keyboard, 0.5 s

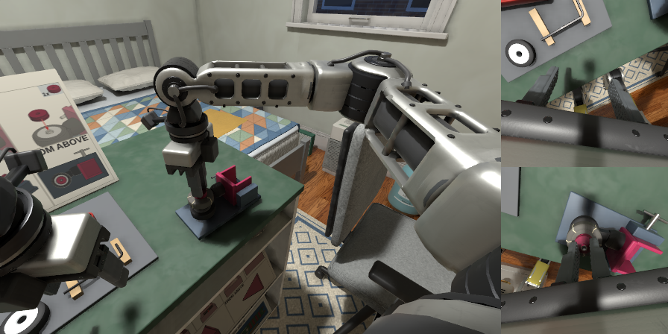R -105 307 340, 0 100 0, 19 0 98, 16. L -206 281 138, -2 98 21, 99 0 11, 72. Base. Camera 1217, 0 60 80, 100 0 0

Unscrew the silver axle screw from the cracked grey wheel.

R> e51
